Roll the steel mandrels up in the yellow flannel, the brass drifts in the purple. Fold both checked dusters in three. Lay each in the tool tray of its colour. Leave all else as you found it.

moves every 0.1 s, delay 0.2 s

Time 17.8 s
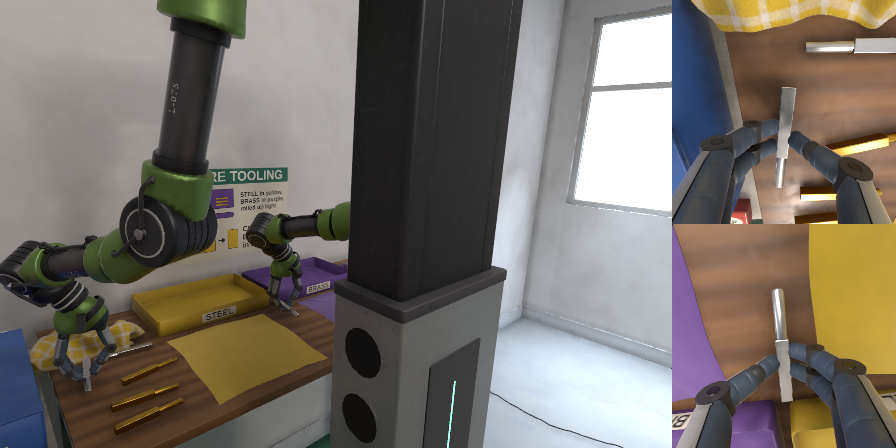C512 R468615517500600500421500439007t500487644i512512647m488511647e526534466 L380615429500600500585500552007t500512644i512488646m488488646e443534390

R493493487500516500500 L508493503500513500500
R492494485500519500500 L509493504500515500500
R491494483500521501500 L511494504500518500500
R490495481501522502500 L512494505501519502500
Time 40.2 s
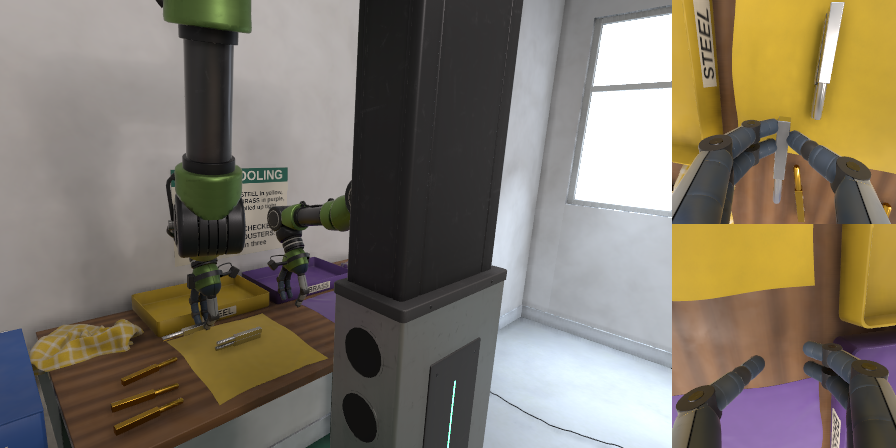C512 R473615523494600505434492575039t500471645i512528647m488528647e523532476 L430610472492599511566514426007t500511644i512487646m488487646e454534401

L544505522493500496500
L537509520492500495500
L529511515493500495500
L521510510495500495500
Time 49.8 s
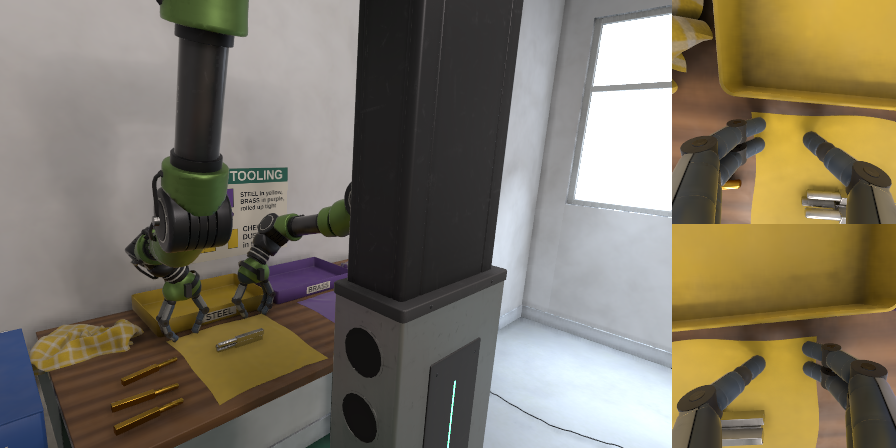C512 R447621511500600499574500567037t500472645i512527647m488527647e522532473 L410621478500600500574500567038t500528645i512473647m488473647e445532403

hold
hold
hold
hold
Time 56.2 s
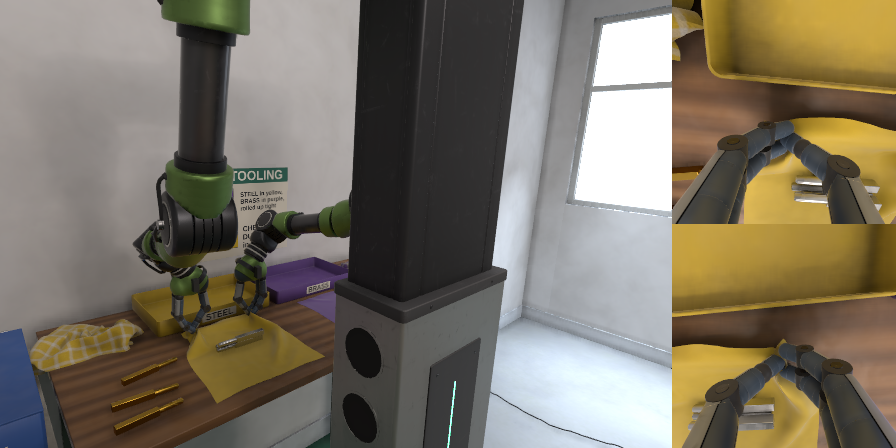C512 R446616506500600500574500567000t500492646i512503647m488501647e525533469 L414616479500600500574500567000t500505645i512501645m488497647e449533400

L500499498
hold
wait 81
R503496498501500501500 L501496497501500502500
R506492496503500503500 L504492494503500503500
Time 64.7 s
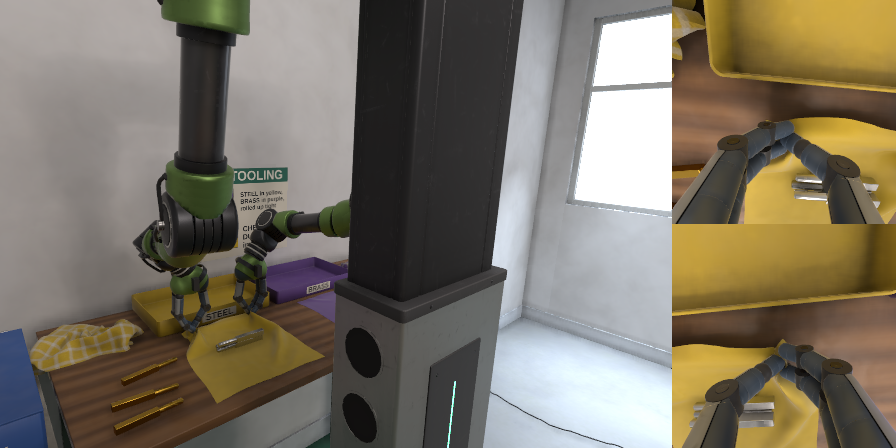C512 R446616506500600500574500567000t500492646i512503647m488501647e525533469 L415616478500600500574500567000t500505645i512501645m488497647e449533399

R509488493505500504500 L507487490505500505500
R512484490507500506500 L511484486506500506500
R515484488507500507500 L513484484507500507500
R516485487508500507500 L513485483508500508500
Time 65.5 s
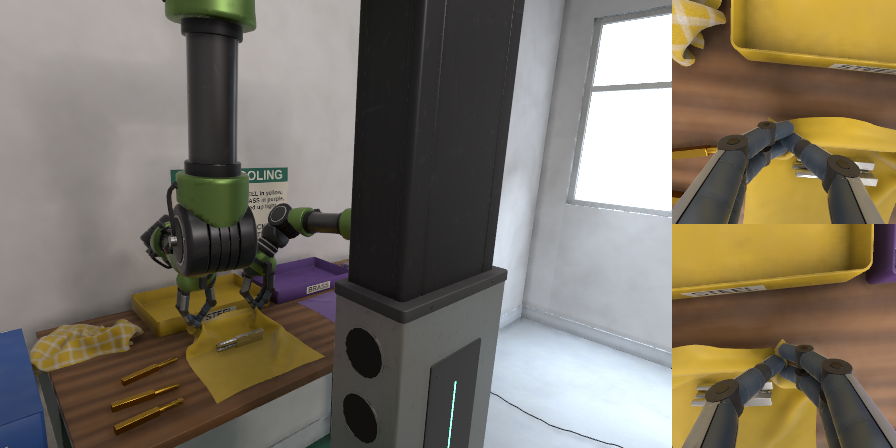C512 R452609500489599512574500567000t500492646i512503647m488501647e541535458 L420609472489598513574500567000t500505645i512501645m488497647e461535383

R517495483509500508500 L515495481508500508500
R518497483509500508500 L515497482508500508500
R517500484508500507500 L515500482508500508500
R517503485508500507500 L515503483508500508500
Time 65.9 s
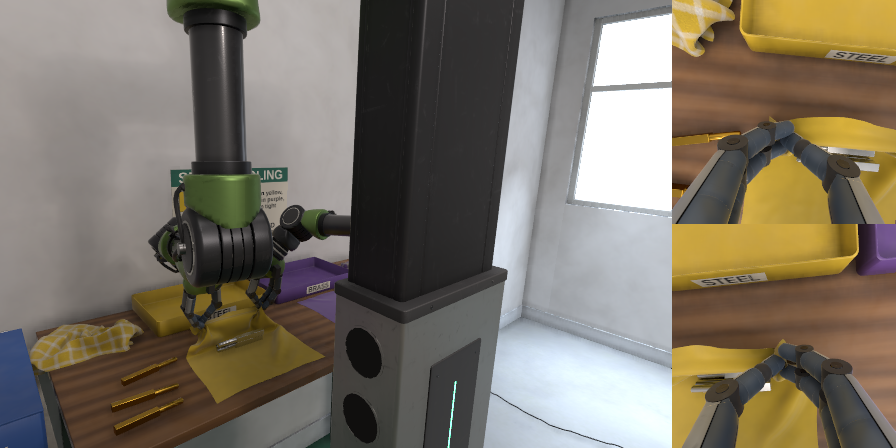C512 R456607495480596521574500567000t500492646i512503647m488501647e552535451 L425607467481596522574500567000t500505645i512501645m488498647e467534372

R516505485509500508500 L514506483508500508500
R516508485509500508500 L514507484508500508500
R514509486509500508500 L513509484508500508500
R513510487508500508500 L512510485508500508500
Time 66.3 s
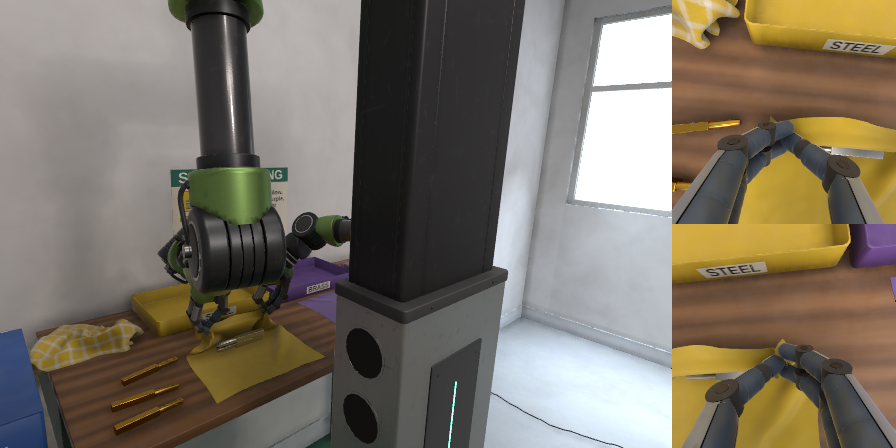C512 R461609490473592530574500567000t500492646i512503647m488501647e562533447 L429609462474592530575500567000t500505645i512501645m488498647e472532362

R513511488508501508500 L511512486508500508500
R513513488508501508500 L511513487508500508500
R512515489509500508500 L510515488509500509500
R511516490509500507500 L509516488508500508500
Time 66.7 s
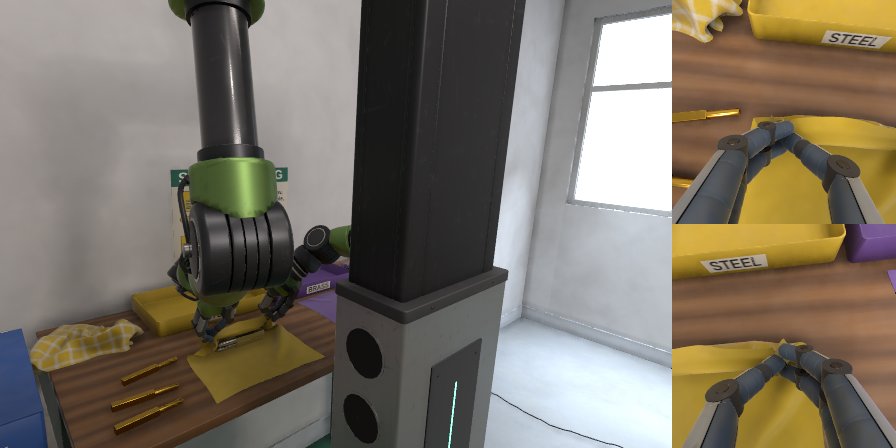C512 R465612486465585539575501567000t500492646i512503647m488501647e570531445 L433612457466585539575500566000t500505645i512501645m488498647e475530355

R509516492508500507500 L507517490508500508500
R508516493507500506500 L506516491507499506500
R506514496505500505500 L504513493505499505500
R505511497504500503500 L502510495503499504500
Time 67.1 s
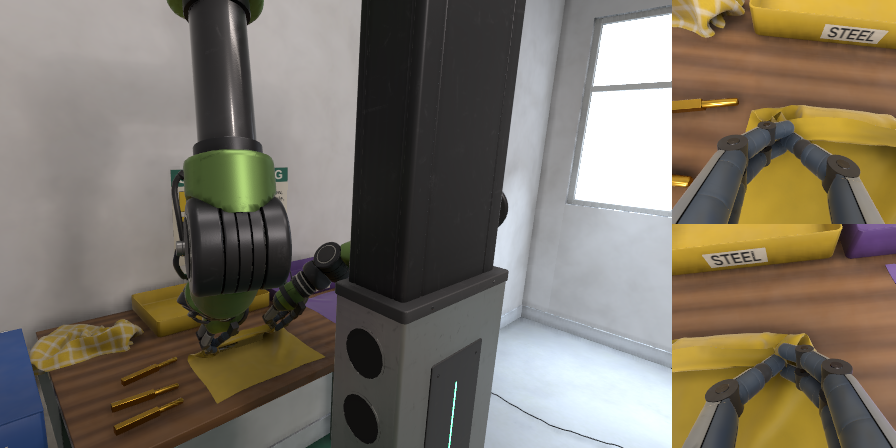C512 R467617483459579546574500567000t500492646i512503647m488501647e574529447 L436617455459579546575499567000t500504645i512501645m488498647e475528351

L501507496502500503500
hold
hold
hold
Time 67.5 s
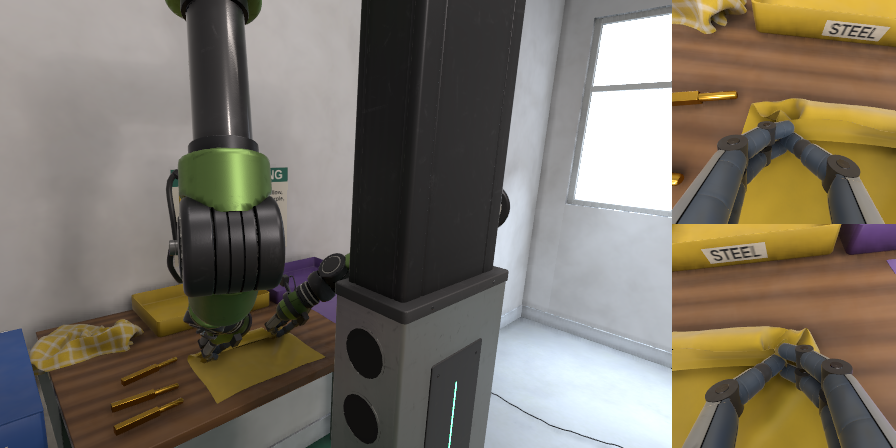C512 R468619482457577547574500567000t500492646i512503647m488501647e574529448 L436619454457577548575500567000t500504645i512501645m488498647e474528350

hold
hold
hold
hold
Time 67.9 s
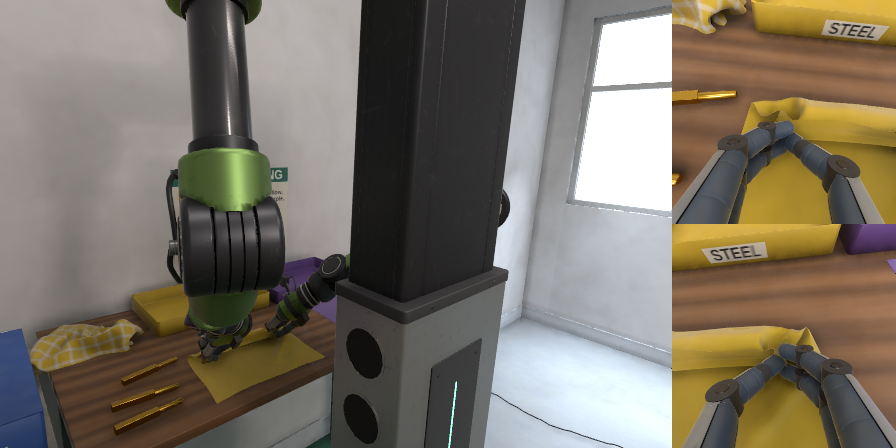C512 R468619482457577547574500567000t500492646i512503647m488501647e574529448 L436620454457576548575500567000t500504645i512501645m488498647e474528350

hold
hold
hold
hold
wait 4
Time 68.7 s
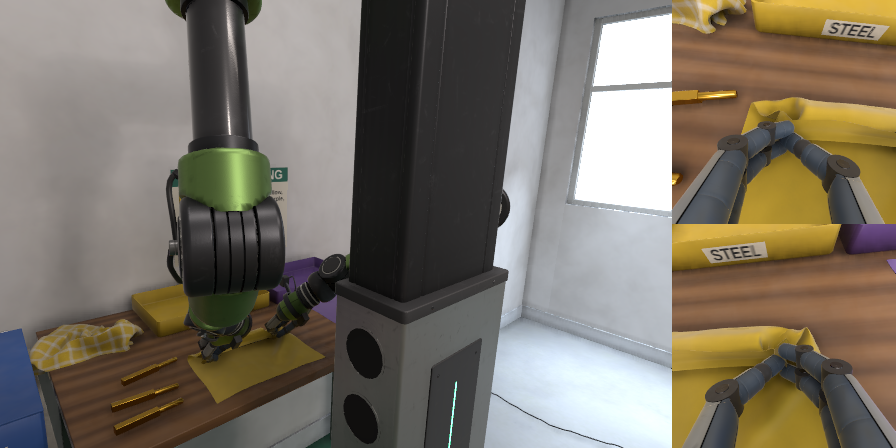C512 R468619482457577547574500567000t500492646i512503647m488501647e574529448 L436620454457576548575500567000t500504645i512501645m488498647e474528350

hold
hold
hold
hold
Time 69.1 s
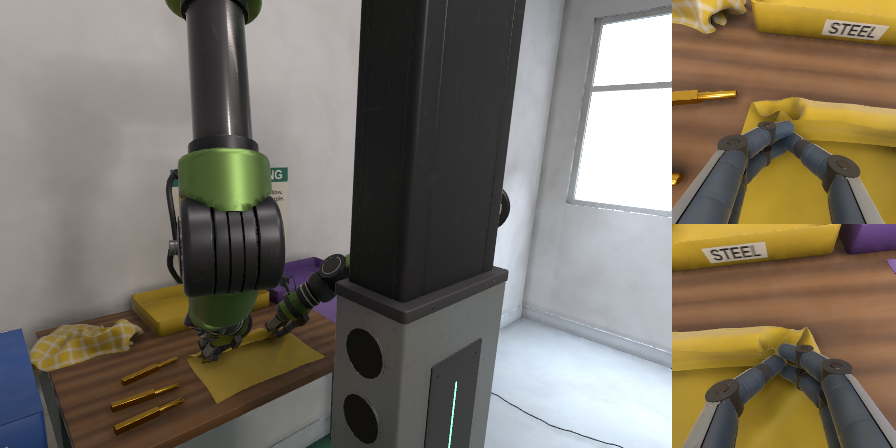C512 R468619482457577547574500567000t500492646i512503647m488501647e574529448 L436620454457576548575500567000t500504645i512501645m488498647e474528350

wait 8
R502501502t500525485i500481489m500481489 L498500498t500477486i500513492m500518490
R504501502t500513492i500493495m500494495 L498500497t500490493i500502497m500506495
R505502503t500493498i500512499m500515500 L497501495t500510499i500483501m500488499
R506502502t500484500i500523501m500522500 L497501494t500519501i500477502m500477501
R505501502t500478501i500523500m500521500 L498501495t500522502i500481502m500479501
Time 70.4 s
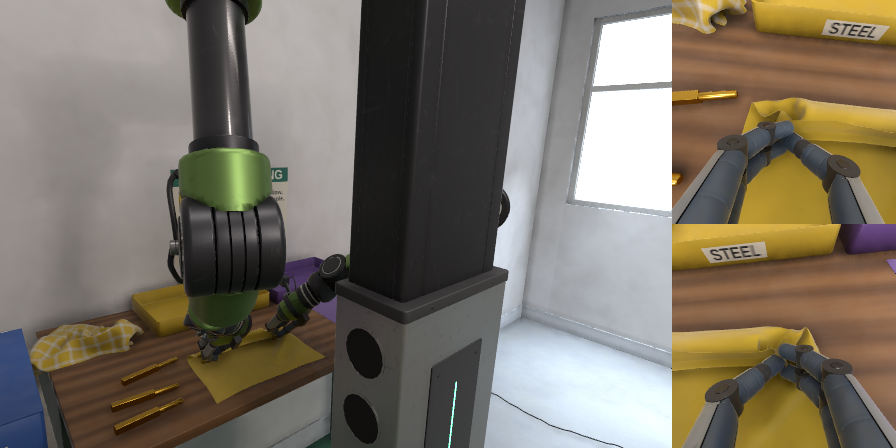C512 R468620483457577547574500567000t500492645i512504647m488502647e574529447 L436620454457576548575500567000t500504644i512499645m488498646e474528350

R505500502t500485501i500515500m500516500 L498501495i500485501m500485501
R505500502t500494500i500506500m500508500 L498500496
R505500502i500501500 L498500495
R505500501m500501500 L498500496
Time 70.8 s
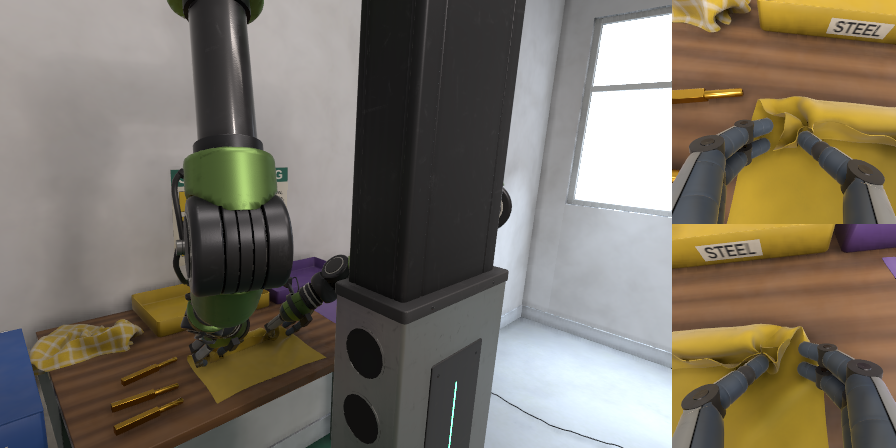C512 R470620483457577548574500567036t500473645i512526646m488525647e575529446 L435620452457577548574500567033t500526645i512476646m488475646e476528350

R504500502 L498500496
R504500502 L498500496
R504500502 L498500495
R505500502 L498499495
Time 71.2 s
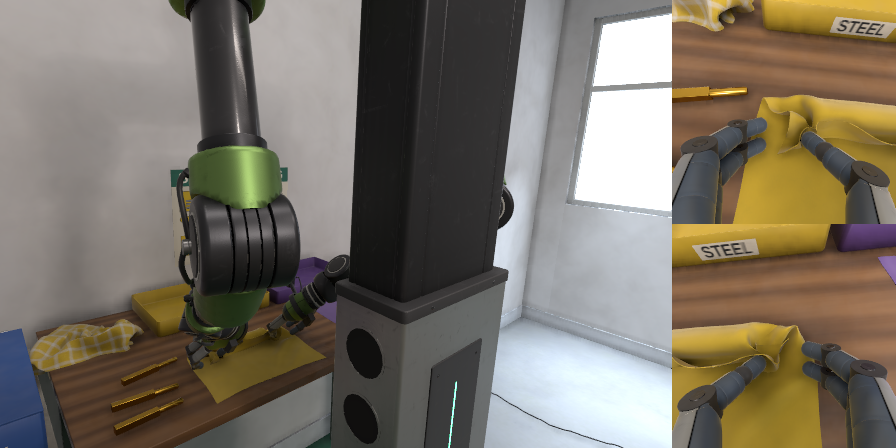C512 R471620484457577548574500567036t500473645i512526647m488526647e575529445 L434620451457577548575500567035t500527645i512474646m488474647e478527350

R505499501 L498499496
R503499501
L499500498
hold
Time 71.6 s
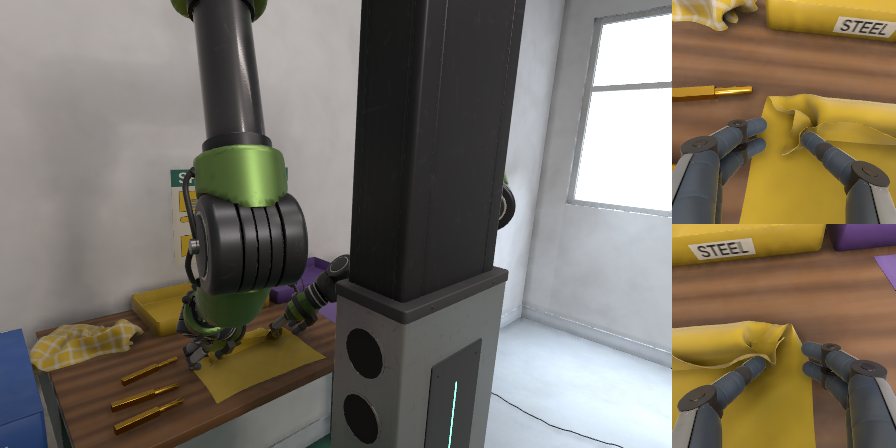C512 R473620484457577548574500567036t500473645i512526647m488526647e576528444 L434620449457576548574500567035t500527645i512474646m488474647e479527350

hold
hold
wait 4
R502495500499500499500 L500495499499500499500
R503490500498500498500 L500490497497500497500
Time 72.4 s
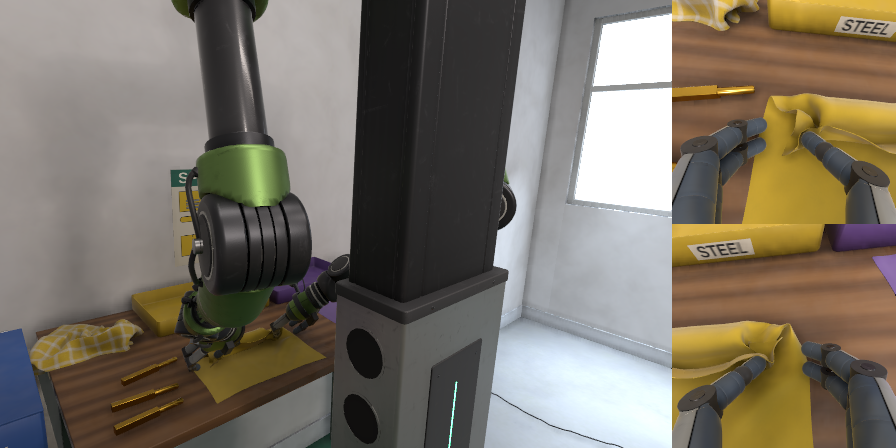C512 R473620484457577548574500567036t500473645i512526647m488526647e576528444 L434620449457576548574500567035t500527645i512474646m488474647e479527350

R505484500496500496500 L500483495495500496500
R506480500494500495500 L499480494494500494500
R505478502493500494500 L498478495493500493500
R504479503492500493500 L497479497493500493500
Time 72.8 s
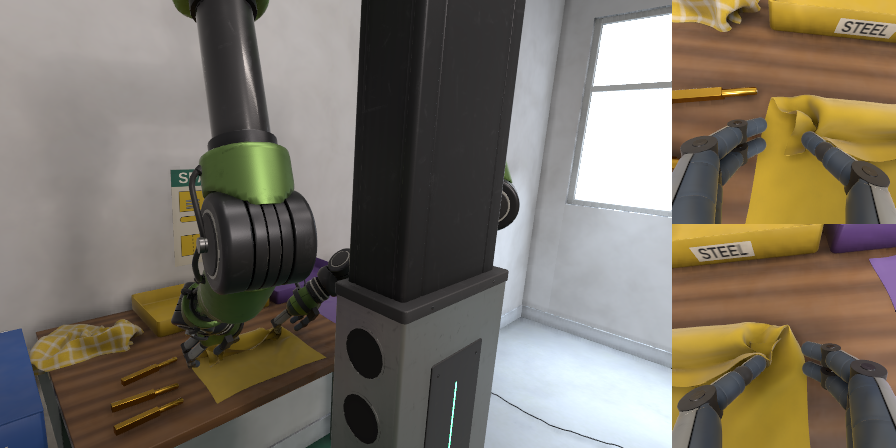C512 R474616484460580545574500567036t500473645i512526647m488526647e578527442 L434616448460580545575500567035t500527645i512474646m488474647e482526349

R503482504493501493500 L497482498493500493500
R502486503493501493500 L497486498493500494500
R501490502495500495500 L497490499494500495500
R501493501496500496500 L498493499
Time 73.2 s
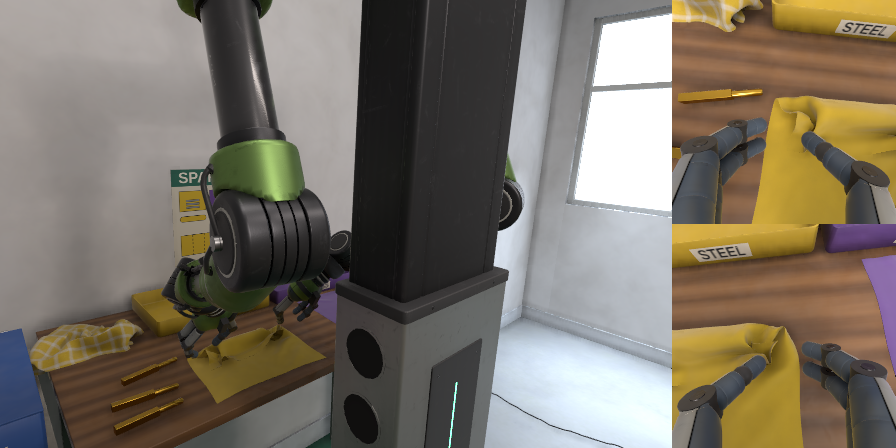C512 R476610485466586538574500567036t500473645i512526647m488526647e577527438 L433610447466586539575500567036t500527645i512474646m488474647e484526350

hold
L500498500499500499500
hold
hold
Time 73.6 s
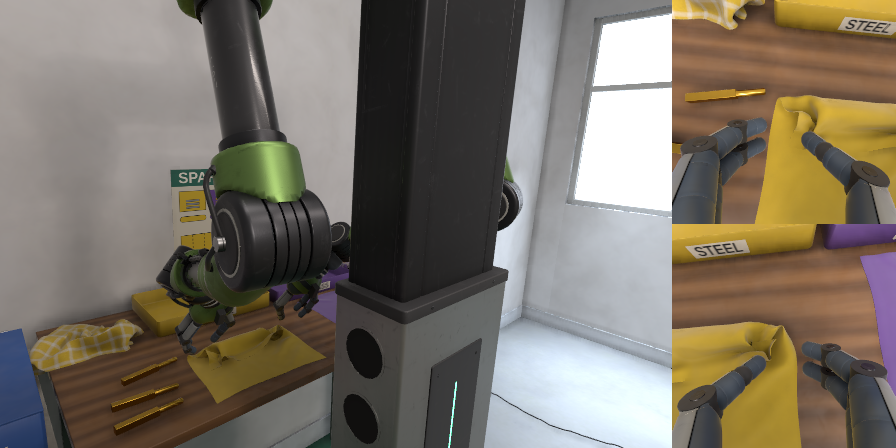C512 R476608485469588535574500567036t500473645i512526647m488526647e576527438 L432609446469588535575500567036t500527645i512474646m488474647e484526351

L500500500
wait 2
R500500501 L501500502498502500500t500505500i500495500m500495500
R501500502 L502500504496505500500t500509500i500491500m500491500
R502500504 L503499508493510500500
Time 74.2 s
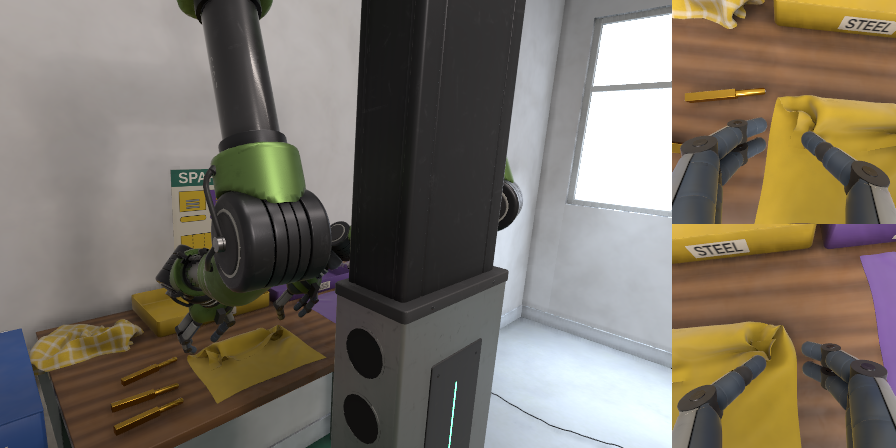C512 R476608485469588535574500567036t500473645i512526647m488526647e576527438 L433609446469588535575500566037t500528645i512473646m488473647e484526351

R503500505 L504499510491514500500
R504501505 L505499512489516500500
R505501505499500499500 L505500513489517499500
R505501505 L505500513489518499500
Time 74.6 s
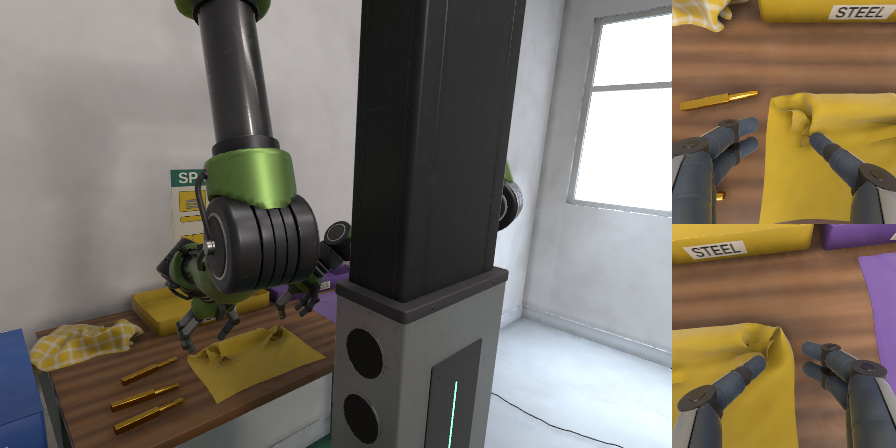C512 R477608487469588535574500567036t500473645i512526647m488526647e575527437 L434608449473591531583506556053t500535645i512466646m488466647e479529354

R505500505 L506500513489518499500
R504500505 L506500513490518499500
R504500505 L506500514490518499500
R505500506 L506500514491517499500
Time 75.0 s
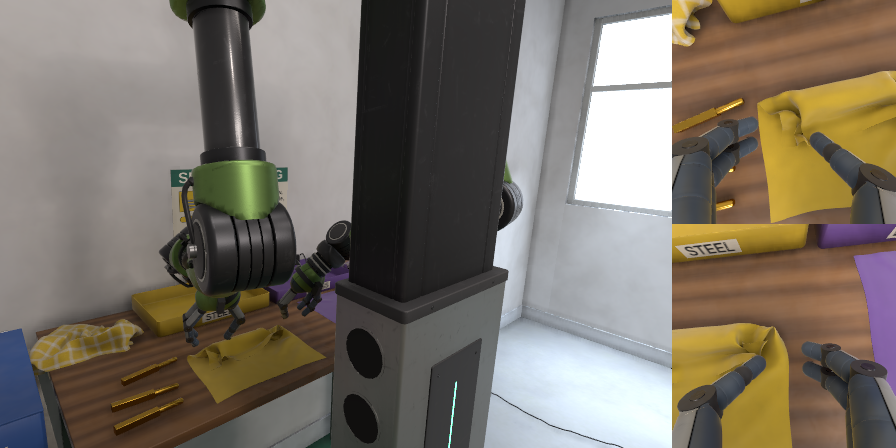C512 R478609488469589534574500567036t500473645i512526647m488526647e574527435 L436609453479594525592511538053t500536645i512465646m488466647e473532361

R505500505 L506499513491517499500
R505500505499500499500 L506500513491517499500
R504500505 L506500513492518499500
R504500505 L506500513492518499500
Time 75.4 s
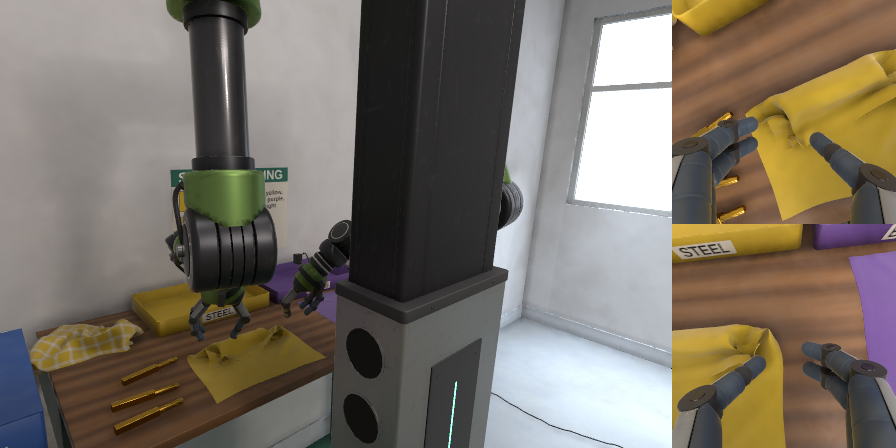C512 R480609490470589534574500567036t500473645i512526647m488526647e573527433 L438609458484597518598513516053t500536645i512465646m488466647e468534368

R504500506 L506500513493517498500
R505501505 L506500513493517498500
R505501505 L507500513494518498500
R505501505 L508500514494520499500
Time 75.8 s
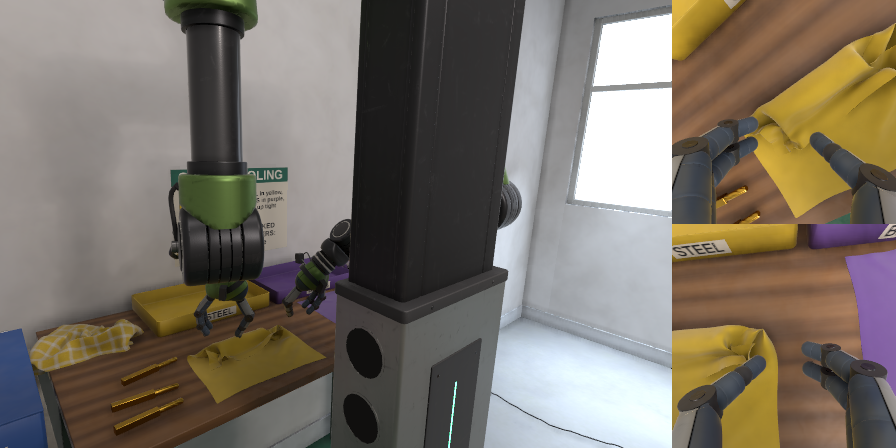C512 R481609492470589533574500567036t500473645i512526647m488526647e571527432 L440609462488598513599512496053t500536645i512465646m488466647e463535377

R505500505500500499500 L509500515495522499500
R505500505 L509501516495523499500
R505500505 L509501516495524499500
R505500505499500500500 L509502516495525499500
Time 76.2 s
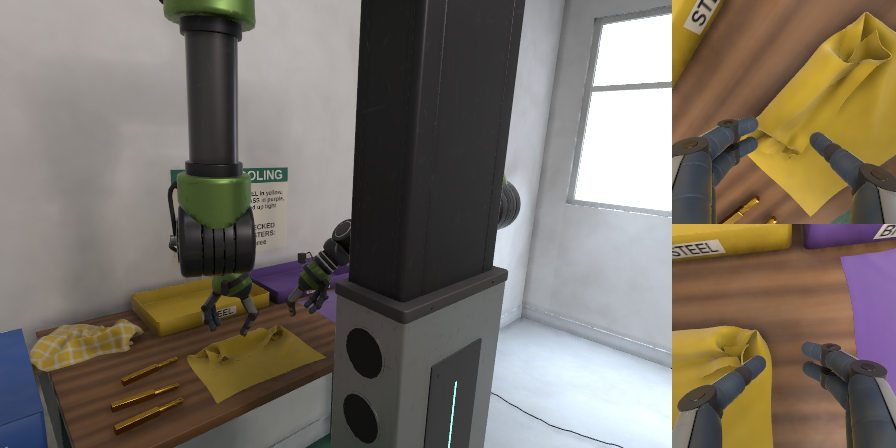C512 R482609493470590533574500567036t500473645i512526647m488526647e569527431 L443609466491599510596511475053t500536645i512465646m488466647e459535385

R505500505 L510502515496525499500
R505500505 L509503515496524498500
R505500504500500499500 L509503514496523498500
R505500504 L507504513496521498500
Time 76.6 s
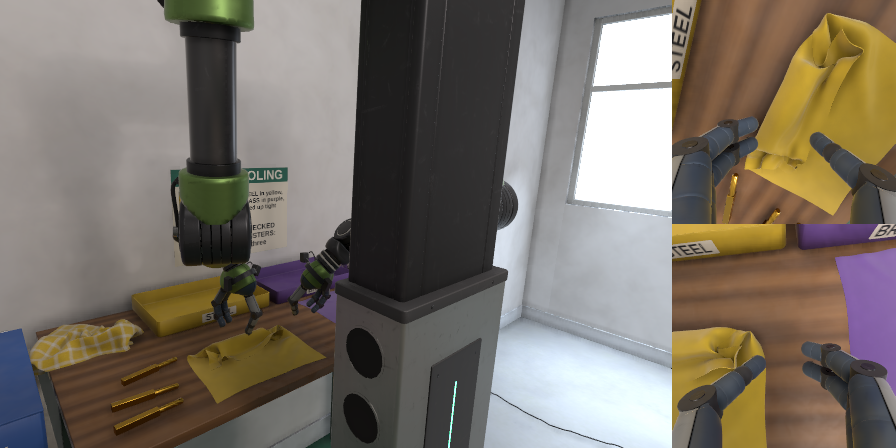C512 R484609495470590532574500567036t500473645i512526647m488526647e567528429 L446610471495600507586508449053t500536645i512465646m488466647e457535395

R504500505 L507504512496519498500
R504500505499500499500 L505506510495516497500
R505500505 L504507509495513497500
R505500504 L502508506495509497500
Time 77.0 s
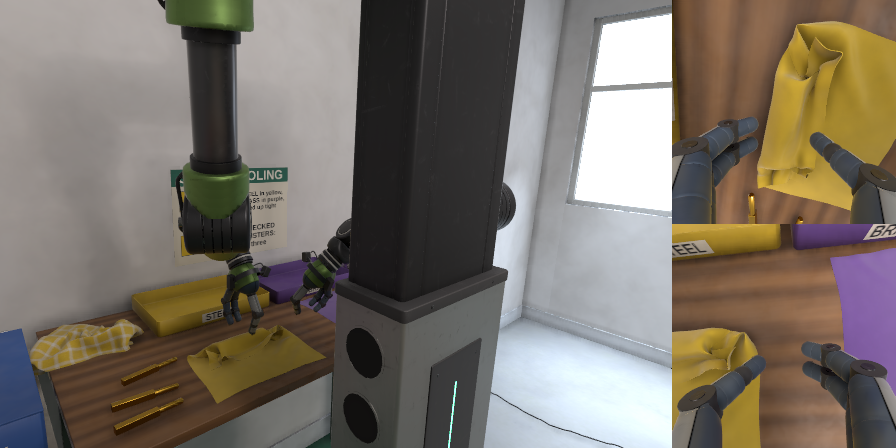C512 R485610497471590532574500567036t500473645i512526647m488526647e566528429 L448612475498600503573504431053t500536645i512465646m488466647e455533404

R504500503 L501510504496505497500
R503500502 L499512502497502498500
R502500501 L499514501498501498500
L499510500
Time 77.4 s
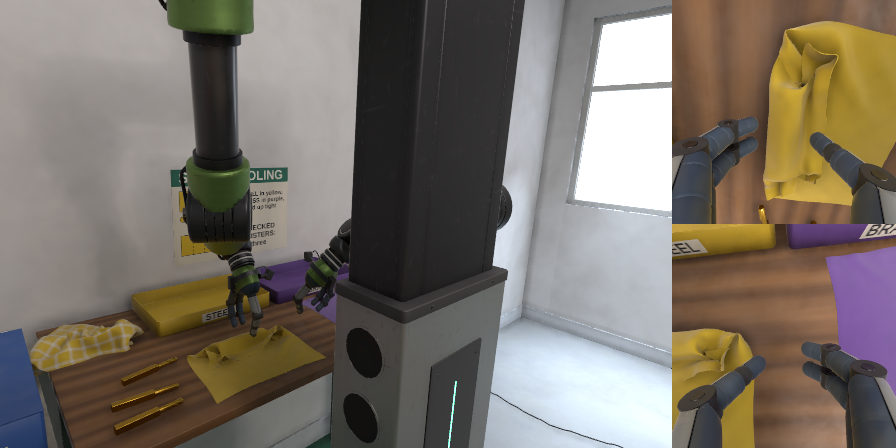C512 R486610498472591531574500567036t500473645i512526647m488526647e564528428 L448615477502600498567497426053t500536645i512465646m488466647e454531412

L500506499499500499500
hold
hold
hold
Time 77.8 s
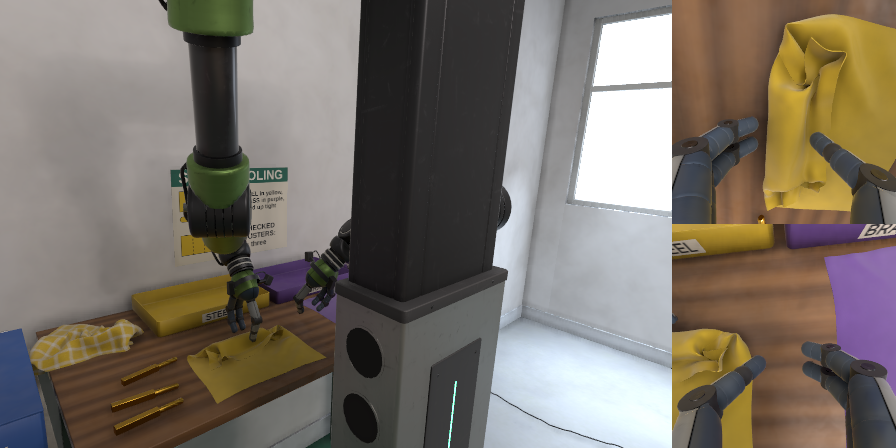C512 R487610499472591531574500567036t500473645i512526647m488526647e564528428 L448618477503600496567496426053t500536645i512465646m488466647e453530415

hold
L500501499
L500503499
L500505499
L501507499
L501508499
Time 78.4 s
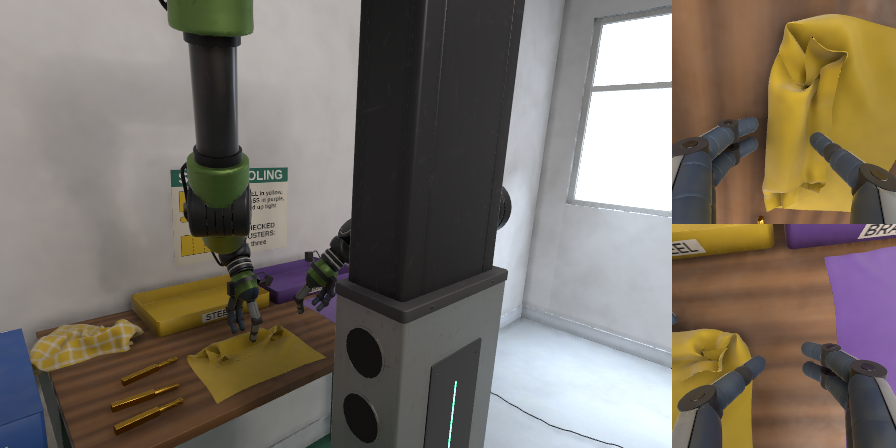C512 R487610499472591531574500567036t500473645i512526647m488526647e564528428 L448619477503600497567496426053t500536645i512465646m488466647e453530415

L501507499
L500506499
hold
L500502499
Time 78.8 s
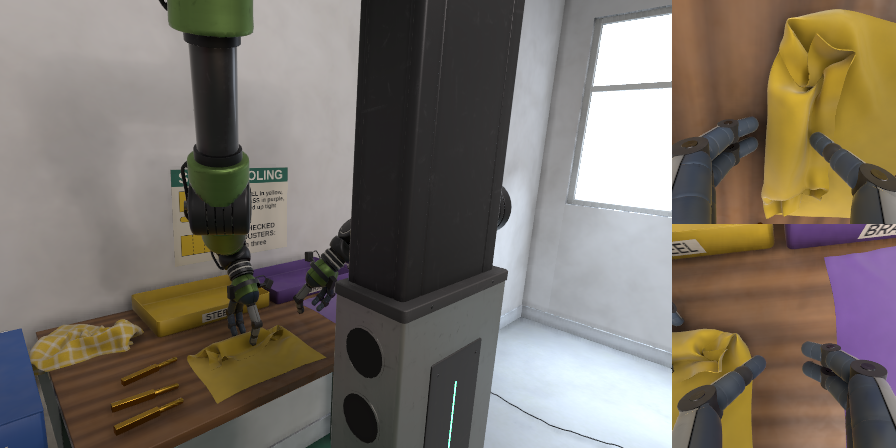C512 R487610499472591531574500567036t500473645i512526647m488526647e564528428 L448621477503600496567495426053t500536645i512465646m488466647e452529416

hold
hold
hold
Lt500496500i500504500m500504500
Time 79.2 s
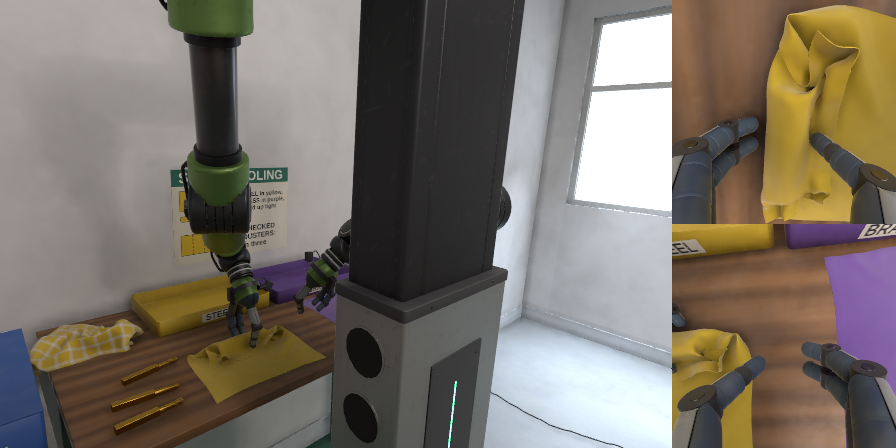C512 R487610499472591531574500567036t500473645i512526647m488526647e564528428 L448622477503600496567496426053t500536645i512465646m488466647e452529417

L500500500t500495500i500505500m500505500
Lt500495500m500505500
Lt500495500i500505500m500505500
Lt500495500i500504500m500505500
Lt500495500i500505500m500505500
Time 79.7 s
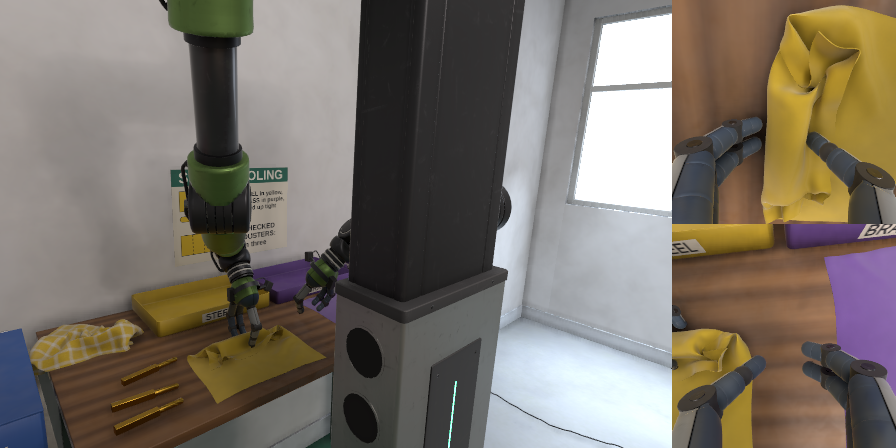C512 R487610499472591531574500567036t500473645i512526647m488526647e564528428 L448622477503600496567496426043t500530645i512470646m488470647e452529417

Lt500495500i500504500m500505500
L500499499t500495500i500504500m500505500
Lt500495500i500504500m500505500
Lt500495500i500504500m500505500
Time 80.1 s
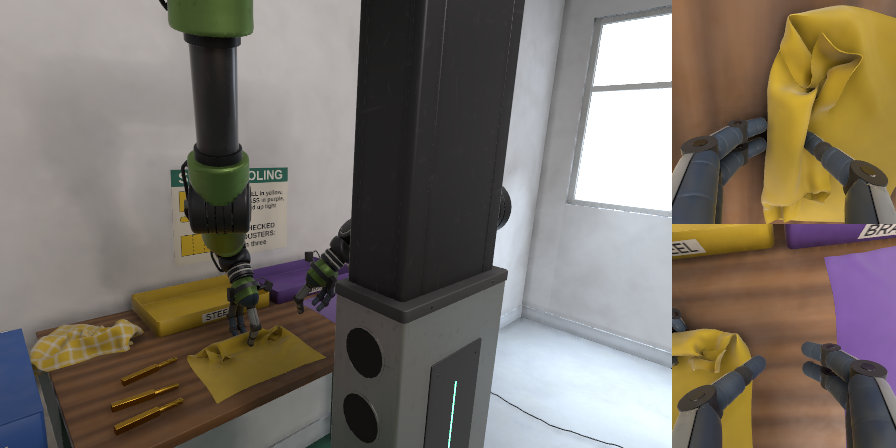C512 R487610499472591531574500567036t500473645i512526647m488526647e564528428 L448622477503600496567496426031t500524645i512475646m488476647e452529417

Lt500495500i500504500m500505500
Lt500495500i500504501m500506500
Lt500499499i500505500m500506499
Lt500499499i500506500m500507499
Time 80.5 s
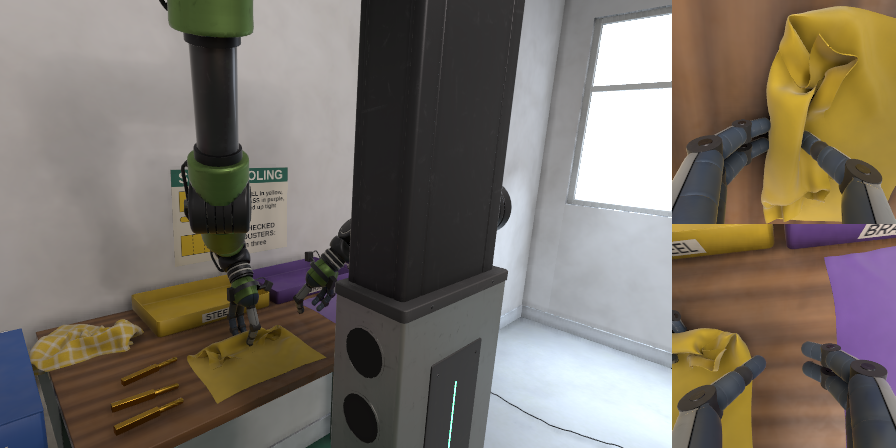C512 R487610499472591531574500567036t500473645i512526647m488526647e564528428 L448622477503600497567496426027t500522646i512478647m488478648e452529417

Li500507499m500502499
Lt500498499i500507499
Lt500498499i500507499m500501499
Li500507499
Lt500495498i500505498m500504499
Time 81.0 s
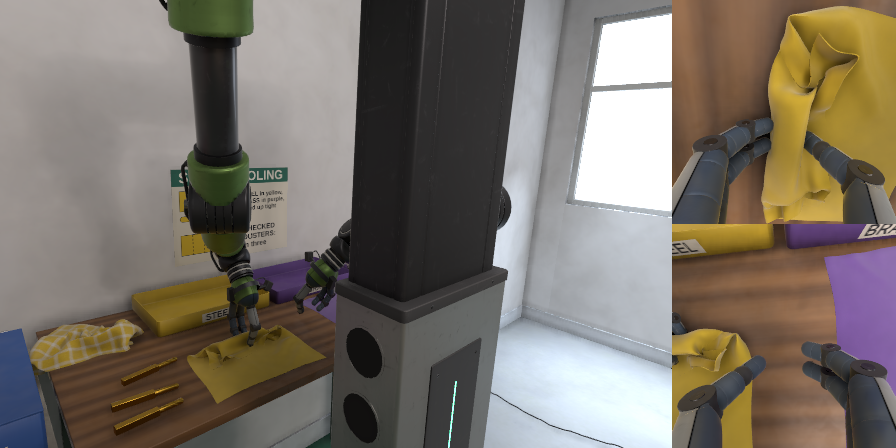C512 R487610499472591531574500567036t500473645i512526647m488526647e564528428 L448622477503600497567496426027t500525646i512481648m488480647e452529417

Lt500488496i500509496m500508497
Lt500482494i500513495m500512496
L500499499501500501500t500481494i500515495m500513496
L501497499503500502500
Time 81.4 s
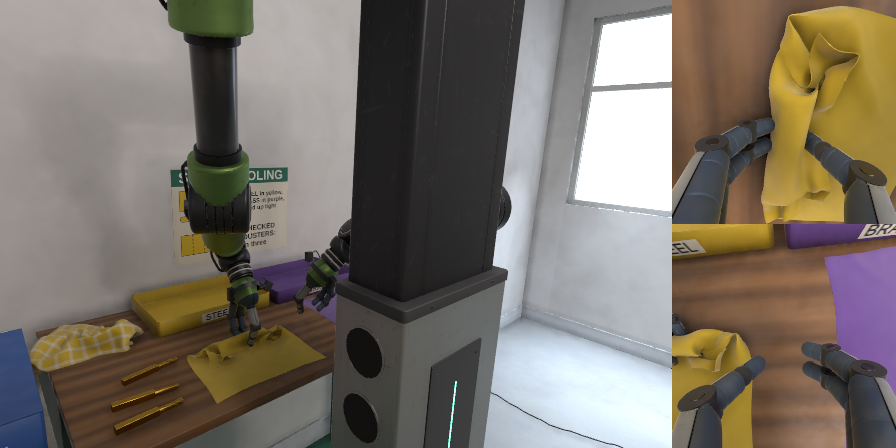C512 R487610499472591531574500567036t500473645i512526647m488526647e564528428 L448622477503600497567496426026t500525645i512482647m488481647e452529417

L501495498505500505500t500482494
L502492498508500507500i500515494
L502490497510500509500m500514495
L502489497511500510500
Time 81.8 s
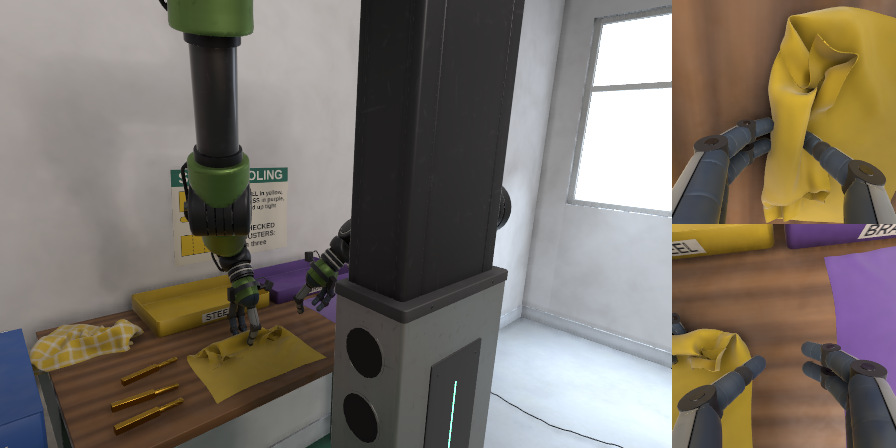C512 R487610499472591531574500567036t500473645i512526647m488526647e564528428 L448621477500600500567500426026t500524645i512481648m488480647e454531412

L503489496511500511500
L503490497511500511500t500485495
L503492496511500511500t500490497i500510497m500509497
L503492497512500510500
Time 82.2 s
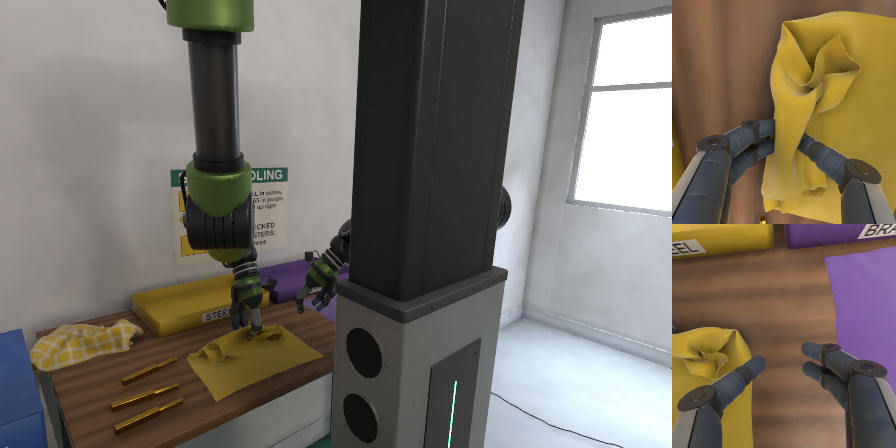C512 R487610498472591531574500567036t500473645i512526647m488526647e564528428 L449618477489599512566516427012t500516643i512487645m488486645e457534401

L503492496512500510500t500489496
L503492496512500510500i500511496m500510497
L503492496511500511500t500488496
L503493496511500511500
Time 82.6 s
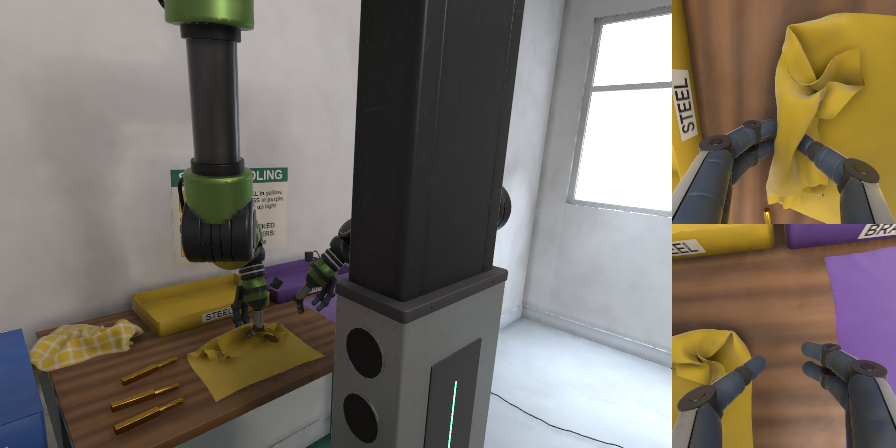C512 R487610499472591531574500567036t500473645i512526647m488526647e564528428 L449616476478595524563532430012t500516643i512488646m488486645e459535391

L504494495511500511500m500510496
L504495495512501511500i500512496m500511496
L504495495512501511500
L504495495512501510500t500487495
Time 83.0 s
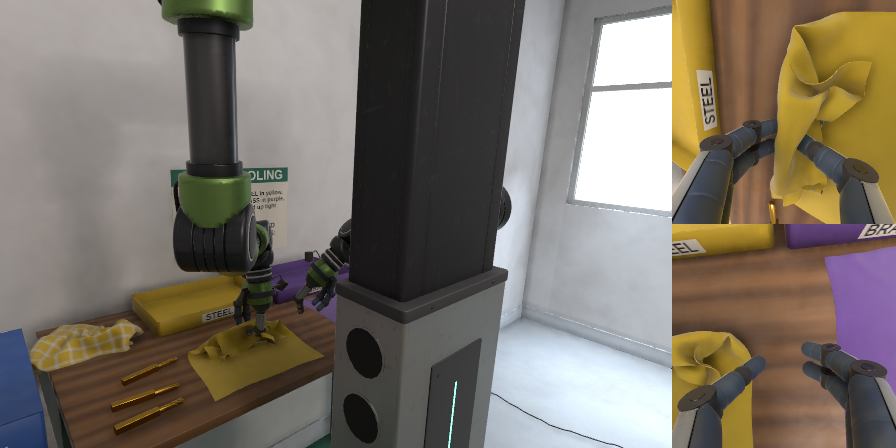C512 R487610499472591531574500567036t500473645i512526647m488526647e564528428 L450614476468588535559548435012t500516644i512488646m488486646e460535383

L504496495511500510500i500512495
L504497496510500509500
L503498497508500507500
L503498497506500505500
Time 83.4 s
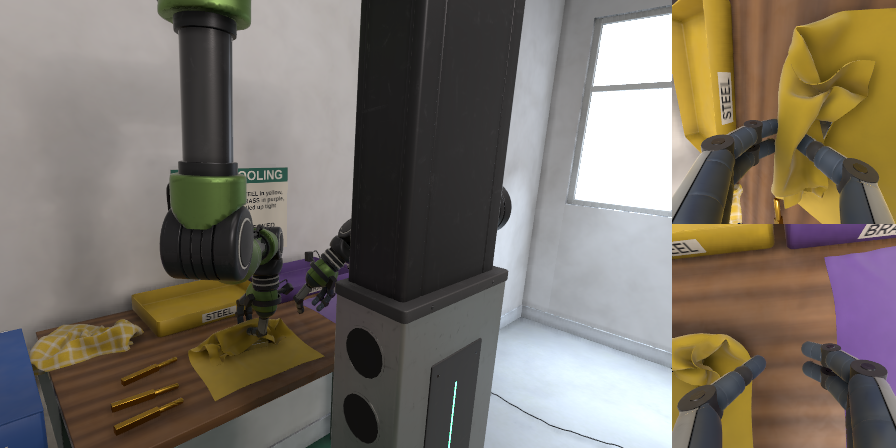C512 R487610498472591531574500567036t500473645i512526647m488526647e564528428 L451612474457577547551564442012t500516644i512488646m488487646e459535375

L502498498504500504500
hold
hold
hold
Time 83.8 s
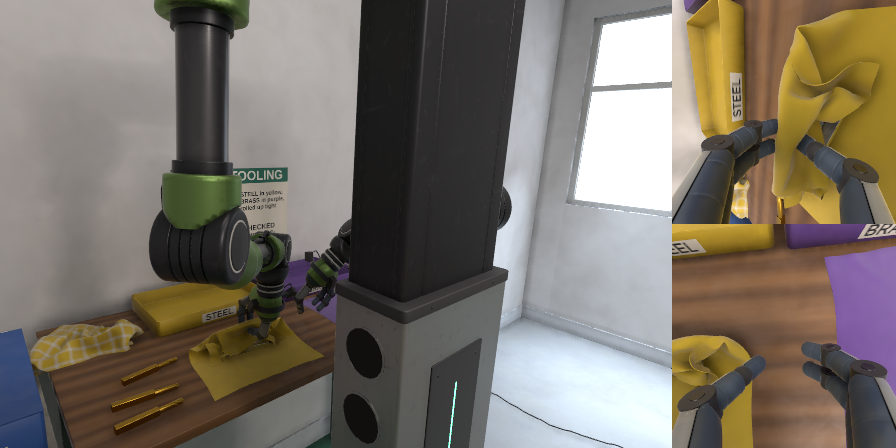C512 R487610498472591531574500567036t500473645i512526647m488526647e564528428 L451612474454572551548569446012t500516644i512488646m488487646e459535373

hold
hold
L503500496
L506500493
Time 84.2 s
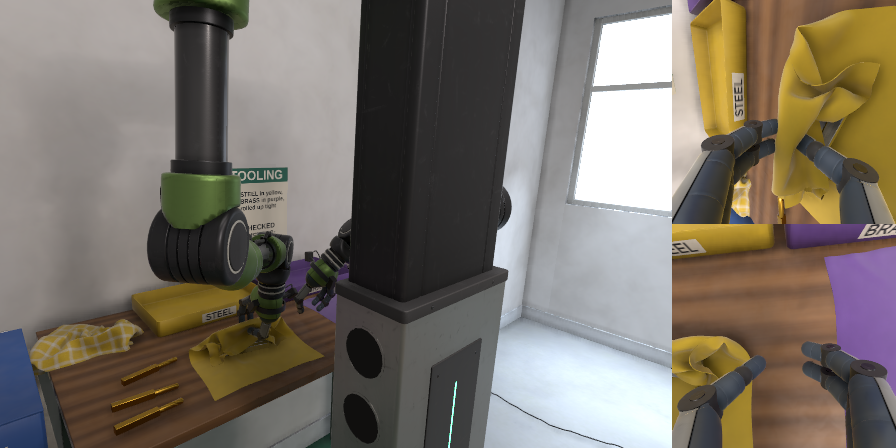C512 R487610498472591531574500567036t500473645i512526647m488526647e564528428 L451612474453572551548569446012t500516644i512488646m488487646e459535373

L511501488
L514502484
L517505482
L517508481499500499500
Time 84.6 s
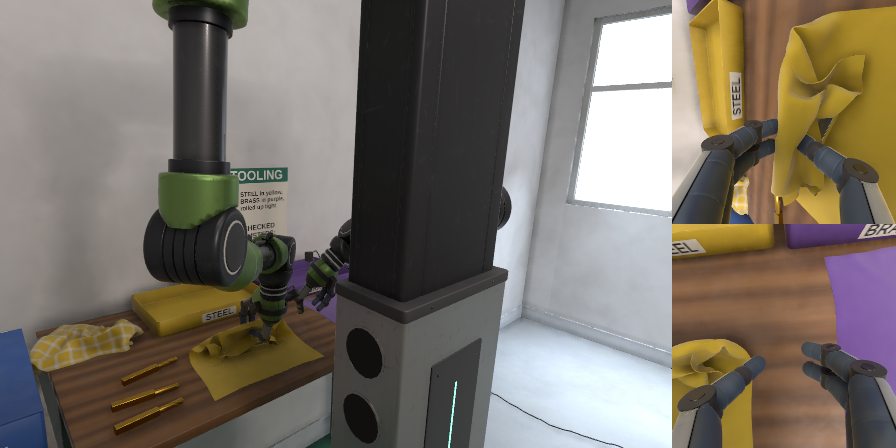C512 R487610499472591531574500567036t500473645i512526647m488526647e564528428 L454612471453572551548569446012t500516644i512488646m488487646e458534371

L516510482498500498500
L513512485497500496500
L510511490496500496500
L506510493495500495500
